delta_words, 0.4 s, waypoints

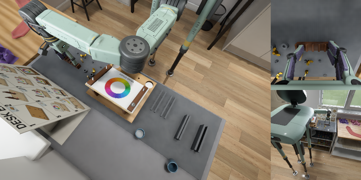R -324 553 398, 0 100 0, -84 0 54, 70. Base. Camera 1375, 4 92 38, 100 -5 0

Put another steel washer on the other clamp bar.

R right 0 close 40 B500500500
